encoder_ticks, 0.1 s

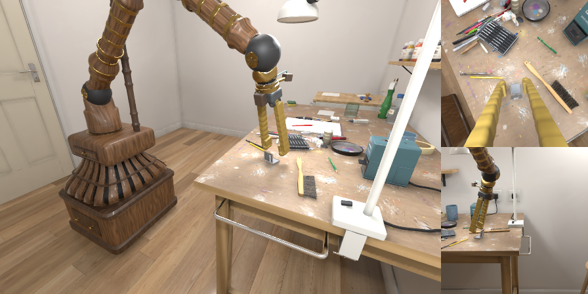R joints -82 45 80 24 53 -89, 57 1042 64, -31 13 -94, 39 92 0, 50. Camera 741 1179 352, -81 -43 -40, -47 88 0
1112,2560,2953,2323,2649,1031,50

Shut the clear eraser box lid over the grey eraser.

1100,2554,2934,2269,2670,1083,12
